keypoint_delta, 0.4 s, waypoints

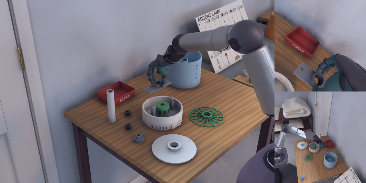R 69 774 1355, 0 100 -1, -70 0 72, 30, tips 15 25 124, 24 71 125, 6 70 125, -10 43 56, -22 42 51. Base. Camera 867, -1 52 86, 100 2 0

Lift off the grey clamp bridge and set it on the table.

R498564542488500511509500490t502521494i499490497m499490496r500500500l501499501 B500501500
